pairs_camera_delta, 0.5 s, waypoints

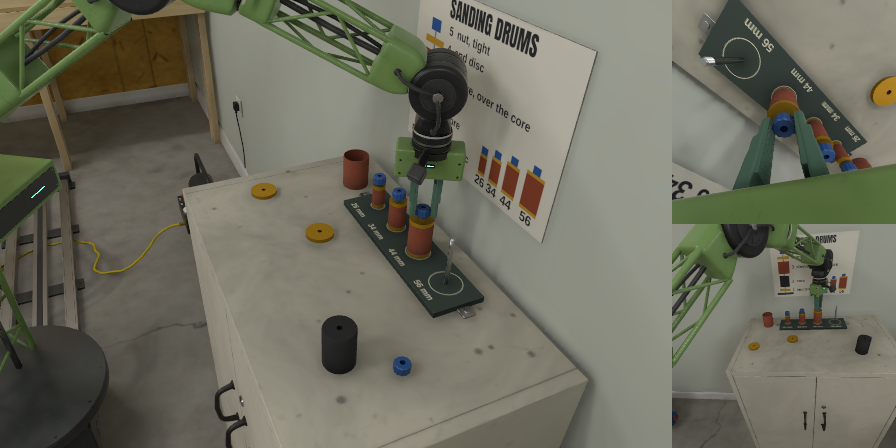R 153 -16 977, -1 81 59, -99 -9 11, 25. Base. Camera 656, 1 -81 -59

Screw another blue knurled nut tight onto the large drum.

rotation rx=-0.4 ry=+37.1 rz=+27.0 grip=-9 | base forward=+0 left=+0 turn_left=+0.0
